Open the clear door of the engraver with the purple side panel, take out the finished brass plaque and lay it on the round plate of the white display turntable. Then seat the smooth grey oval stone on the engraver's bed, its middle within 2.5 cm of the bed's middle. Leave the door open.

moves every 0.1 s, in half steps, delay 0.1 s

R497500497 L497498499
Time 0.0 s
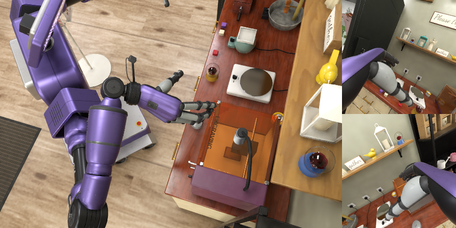C567 R501769389568551554562501421168t526482716i537682718m507683719r478684713l451681680e398767265 L488802557555536425417532454168t526518716i537318718m507317719r478316713l451319680e332864635

hold
R496494495 L497498499
R496492495
R496490495e506466511 Le502498493
R496488495e508462510
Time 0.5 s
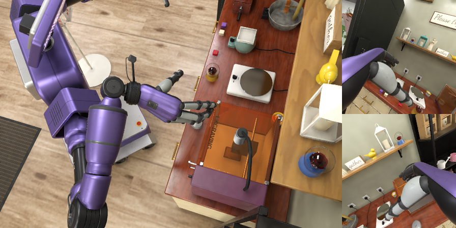C567 R501768389568551554562501421168t526482716i537682718m507683719r478684713l451681680e398766265 L488802557555536425417531454168t526518716i537318718m507317719r478316713l451319680e332864635

R494486496e508460510 L497498497
R494486496e506458511 Le498494494
R497482497e504454511 Le498492492
R496478495e506452511 Le498490492
R496476493e506450511 Le498488492
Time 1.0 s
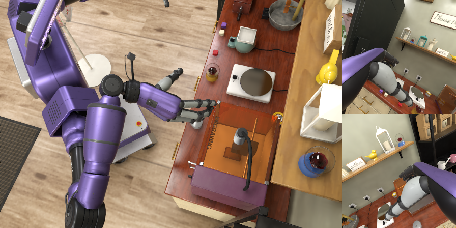C567 R501764389568551554562501421168t526482716i537682718m507683719r478684713l451681680e397762265 L488802556555536425417532454168t526518716i537318718m507317719r478316713l451319680e329862634

R496474495e506448511 Le496488493
R497472497e506446513 Le495486491
R497470497e506442513 Le495484491
R496468495e504440511 Le495482491
R496468495e506440511 Le495482491
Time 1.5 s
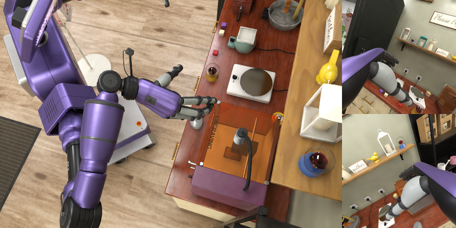C567 R501757389568551553561501421168t526482716i537682718m507683719r478684713l451681680e396754265 L488802557555536425417532454168t526518716i537318718m507317719r478316713l451319680e326859633

R496466495e506438513 Le492480490
R496462495e506436513 L497500499e492478490
R494460496e506434513 Le492476490
R494460496e506432513 Le493474492
R496460495e506430513 Le495474491
